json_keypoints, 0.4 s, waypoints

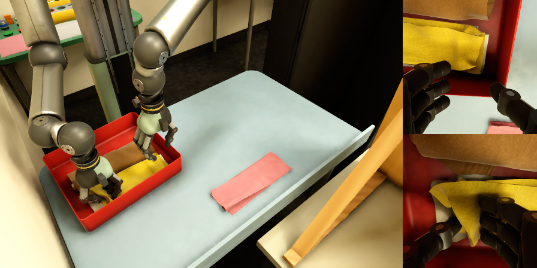R 457 -314 36, -1 -1 -100, -20 98 0, 19, tips 0 -18 144, 23 19 146, 0 19 146, -23 19 146. L 463 -123 117, 0 -4 -100, -3 100 -4, 44, tips 0 32 145, 23 -30 147, 0 -30 147, -23 -30 147. Base. Camera 984 -343 714, -58 41 -70, 60 80 -2
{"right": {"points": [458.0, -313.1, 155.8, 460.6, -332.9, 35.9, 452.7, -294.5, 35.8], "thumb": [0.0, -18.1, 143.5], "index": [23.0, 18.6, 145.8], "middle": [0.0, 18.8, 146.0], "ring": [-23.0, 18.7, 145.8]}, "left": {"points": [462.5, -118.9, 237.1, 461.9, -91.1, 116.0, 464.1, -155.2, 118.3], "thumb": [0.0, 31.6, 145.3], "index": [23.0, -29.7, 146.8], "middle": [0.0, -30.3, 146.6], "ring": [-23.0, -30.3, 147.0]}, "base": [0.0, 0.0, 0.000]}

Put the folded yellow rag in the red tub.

{"right": {"points": [458.0, -311.1, 155.8, 459.6, -325.7, 35.8, 453.9, -297.6, 35.7], "thumb": [0.0, -12.7, 142.1], "index": [23.0, 15.7, 145.3], "middle": [0.0, 15.0, 145.4], "ring": [-23.0, 14.1, 145.5]}, "left": {"points": [462.4, -118.9, 237.1, 461.8, -91.0, 116.1, 464.0, -155.2, 118.3], "thumb": [0.0, 31.7, 145.3], "index": [23.0, -30.4, 146.8], "middle": [0.0, -30.4, 146.5], "ring": [-23.0, -30.4, 146.9]}}
